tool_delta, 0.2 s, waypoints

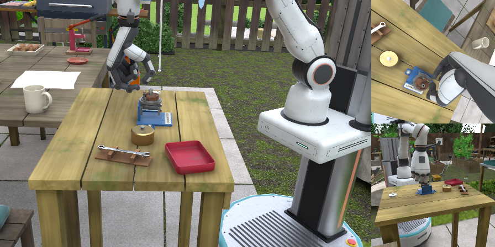R -112 374 1117, 59 80 5, -81 59 4, 4, tips 24 48 154, 26 83 156, 9 62 105, -14 57 93, -30 55 84. Base. Camera 477, 2 40 91, 100 -6 0

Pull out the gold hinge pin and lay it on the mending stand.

R494506507504501502501t500500501i500502501m500500501r500500501l501500501 B500500500
